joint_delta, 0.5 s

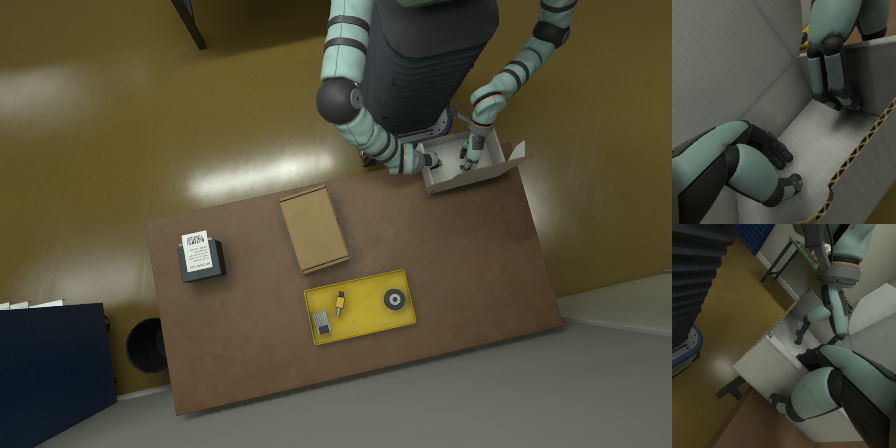R joints 92 44 -127 95 -9 13 74, 427 -112 741, 0 -2 -100, 2 100 -2, 17, tips 13 36 103, 17 64 105, 4 66 105. L joints 26 16 -48 103 21 -85 78, 434 14 732, 4 -10 -99, -99 14 -5, 17, tips 14 -29 102, 17 -59 105, 4 -59 104. Torso joints 235. Base. Camera 706 -438 1975, -13 3 -99, 22 97 0

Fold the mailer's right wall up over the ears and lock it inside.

R508503498506501501502483t505536478i499474493m500486497 L498502495487496515500509t499509502i501500501m500500502 B500500500
